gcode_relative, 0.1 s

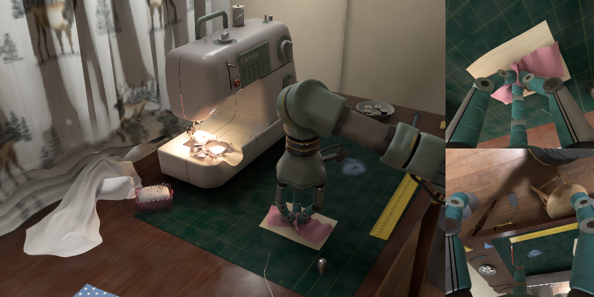R 441 -82 977, 0 0 -100, 0 100 0, 142, tips 0 -82 147, 71 41 147, -71 41 147. L 513 341 771, 0 0 -100, -70 -71 0, 1, tips 0 4 146, 7 -7 148, -7 -8 148. Camera -212 590 1348, 86 -12 -49, -16 -99 -3

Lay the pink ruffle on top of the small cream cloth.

T2 G91 G1 X0.0 Y0.0 Z0.0 A0.0 B0.0 C0.0 S51.2
T2 M100 (thumb) 0.0 1.0 0.5
T2 M100 (index) 1.2 -0.4 1.3
T2 M100 (middle) -1.1 -0.8 1.6
